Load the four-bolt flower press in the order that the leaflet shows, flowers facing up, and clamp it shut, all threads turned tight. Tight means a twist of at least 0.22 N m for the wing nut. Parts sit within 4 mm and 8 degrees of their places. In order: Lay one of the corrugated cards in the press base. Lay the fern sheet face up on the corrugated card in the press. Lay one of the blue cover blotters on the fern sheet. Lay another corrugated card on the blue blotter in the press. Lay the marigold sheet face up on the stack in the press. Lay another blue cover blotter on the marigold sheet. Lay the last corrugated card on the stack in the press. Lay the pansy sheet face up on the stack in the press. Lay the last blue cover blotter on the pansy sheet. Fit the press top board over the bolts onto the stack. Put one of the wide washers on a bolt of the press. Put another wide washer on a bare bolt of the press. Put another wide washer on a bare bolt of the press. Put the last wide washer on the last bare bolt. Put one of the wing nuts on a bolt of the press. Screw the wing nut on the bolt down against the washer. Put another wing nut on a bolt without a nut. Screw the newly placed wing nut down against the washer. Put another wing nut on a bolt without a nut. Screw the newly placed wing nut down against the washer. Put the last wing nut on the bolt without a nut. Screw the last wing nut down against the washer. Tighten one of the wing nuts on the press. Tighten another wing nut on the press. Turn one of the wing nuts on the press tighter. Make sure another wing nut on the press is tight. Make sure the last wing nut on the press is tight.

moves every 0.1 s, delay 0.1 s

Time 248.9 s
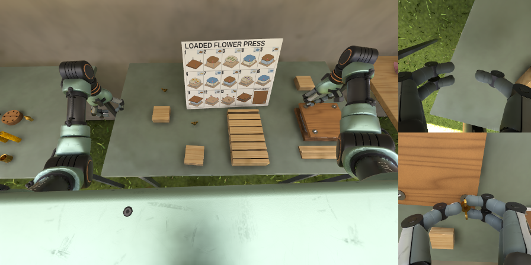C563 R627649361501600500401501488005t500487629i512509630m488510631e604599285 L402654351500600500592500538030t500524630i512477631m488477631e410614274

R490508509500454500500
R490509508500453500500t500504499i500497498m500495497
R492507506500464500500
R496502502500483500500
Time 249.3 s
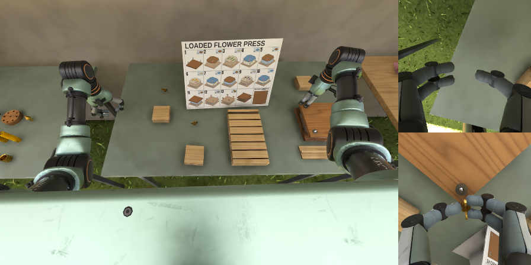C563 R623652365501600500432500427005t500487629i512509630m488510631e599599289 L402654351500600500592500538030t500524630i512477631m488477631e410614274

hold
hold
hold
hold
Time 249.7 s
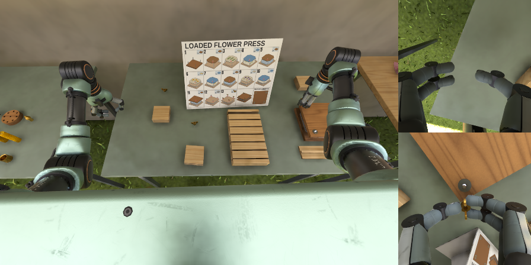C563 R621654367500600500451500413005t500487629i512509630m488509630e598599290 L402654351500600500592500538030t500524630i512477631m488477631e410614274

R505500496
R511501492500499500500
R513502490500498501500
R512502492501497501500
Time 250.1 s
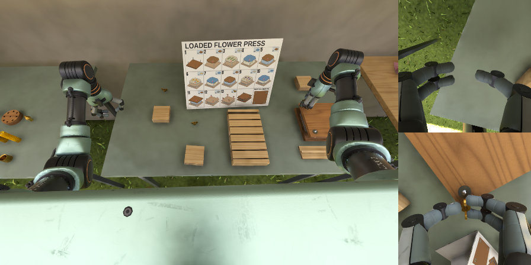C563 R624654365500600499452500412005t500487629i512509630m488509630e600599289 L402654351500600500592500538030t500524630i512477631m488477631e411614273

R507503495501496500500
R502503497500496500500
R499503499
R499504499500499500500
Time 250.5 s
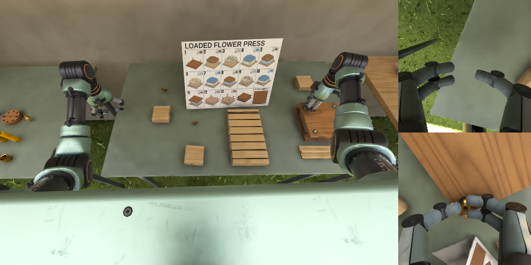C563 R627656363499600500457500410005t500487629i512509630m488509630e602599287 L402654351500600500592500538030t500524630i512477631m488477631e410614274

hold
hold
hold
R500500498500524500500
R500500498500547500500
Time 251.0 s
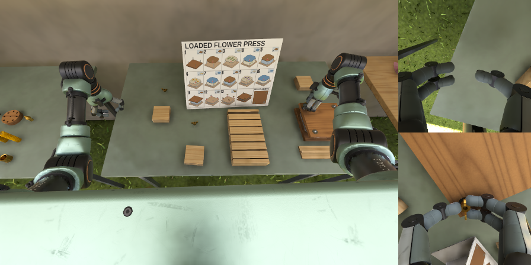C563 R627657363500600500457500410005t500487629i512509630m488509630e602599288 L402654351500600500592500538030t500524630i512477631m488477631e410614274

R500500498500556500500
R500500498500557500500
R500500498500557500500
R500500498500557500500
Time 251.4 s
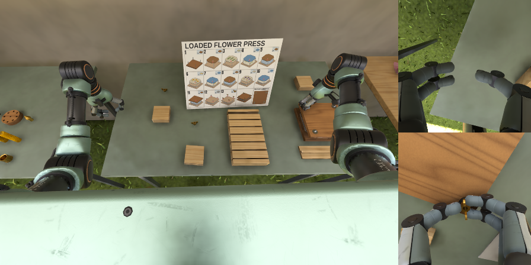C563 R627657363500600500407500464005t500487629i512509630m488509630e602599287 L402654351500600500592500538030t500524630i512477631m488477631e411614274

R500500498499557500500
R500500498499557500500
R500500498500558500500
R500500498500557500500
